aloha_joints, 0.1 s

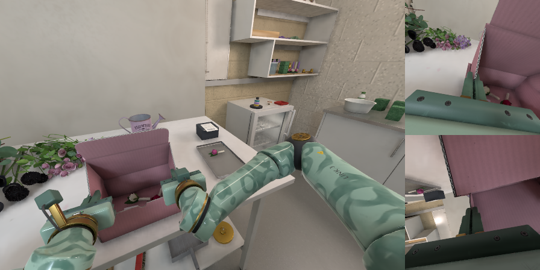R joints 97 35 -106 130 41 -114 141, 543 -111 1036, 97 1 -26, -1 100 1, 2. L joints 73 35 -82 130 33 -116 122, 544 111 1033, 96 1 -27, 1 -100 1, 2. Torso joints 294. Base. Head -24 27. Camera 167 -38 1360, 81 -37 -45, -41 -91 0
[1.282, 0.609, -1.426, 2.261, 0.579, -2.021, 2.128, 0.02, 1.686, 0.605, -1.843, 2.275, 0.714, -1.993, 2.458, 0.02, 0.294, 0.000, 0.000, 0.000, -0.427, 0.467]

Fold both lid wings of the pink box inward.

[1.285, 0.616, -1.433, 2.264, 0.567, -2.002, 2.123, 0.00, 1.683, 0.609, -1.849, 2.276, 0.704, -1.985, 2.456, 0.00, 0.294, 0.000, 0.000, 0.000, -0.426, 0.468]
